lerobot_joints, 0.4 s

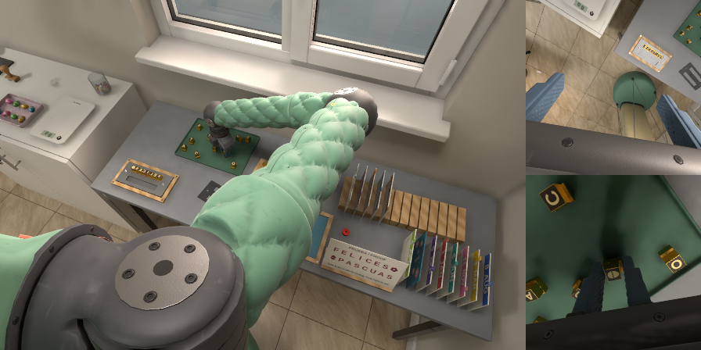R joints 66 29 -107 84 70 -61 114, 747 -101 788, -1 0 -100, -77 -64 0, 23. L joints 114 69 -100 112 102 -98 43, 678 426 1415, 0 0 -100, 0 -100 0, 110. Torso joints 914. Base. Camera 46 -337 1783, 51 7 -85, 7 -100 -4
{"right_j1.pos": 66.3, "right_j2.pos": 29.0, "right_j3.pos": -106.7, "right_j4.pos": 83.9, "right_j5.pos": 69.6, "right_j6.pos": -60.7, "right_j7.pos": 113.9, "right_grip.pos": 21, "left_j1.pos": 114.4, "left_j2.pos": 69.0, "left_j3.pos": -100.3, "left_j4.pos": 112.3, "left_j5.pos": 102.4, "left_j6.pos": -98.0, "left_j7.pos": 43.4, "left_grip.pos": 100, "t1.pos": 913.6, "forward.pos": 0.0, "left.pos": 0.0, "turn_left.pos": 0.0}

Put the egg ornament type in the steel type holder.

{"right_j1.pos": 66.3, "right_j2.pos": 29.0, "right_j3.pos": -106.7, "right_j4.pos": 83.9, "right_j5.pos": 69.6, "right_j6.pos": -60.8, "right_j7.pos": 113.9, "right_grip.pos": 0, "left_j1.pos": 114.4, "left_j2.pos": 69.0, "left_j3.pos": -100.3, "left_j4.pos": 112.3, "left_j5.pos": 102.4, "left_j6.pos": -98.0, "left_j7.pos": 43.4, "left_grip.pos": 100, "t1.pos": 913.6, "forward.pos": 0.0, "left.pos": 0.0, "turn_left.pos": 0.0}
